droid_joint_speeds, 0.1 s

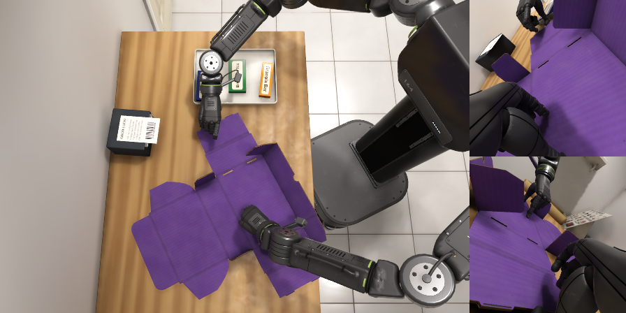R joints 53 54 -74 73 137 -42 -84, 561 -245 20, 16 32 -93, 42 83 36, 30, tips 12 9 91, 13 68 91, 5 37 62, -8 34 56, -18 33 50. L joints 81 25 -110 71 118 -33 -45, 573 41 14, 0 -1 -100, -30 95 -1, 45, tips 12 1 106, 12 -75 107, 5 -38 53, -8 -36 47, -18 -35 43. Torso joints 771. Base. Camera 666 109 1056, -11 -24 -96, -90 43 0

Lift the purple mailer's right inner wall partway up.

[-0.01, 0.10, 0.12, 0.25, 0.06, 0.05, 0.08, 0.64, 0.000, 0.000, 0.000, 0.000, 0.000, 0.000, 0.000, 0.000, 0.000, 0.000, 0.000, 0.000, 0.000, 0.000, 0.000, 0.00, 0.00, 0.00, 0.00, 0.00, 0.00, 0.00, 0.62, 0.000, 0.000, 0.000, 0.000, 0.000, 0.000, 0.000, 0.000, 0.000, 0.000, 0.000, 0.000, 0.000, 0.000, 0.000, 0.000, 0.000, 0.000, 0.00]
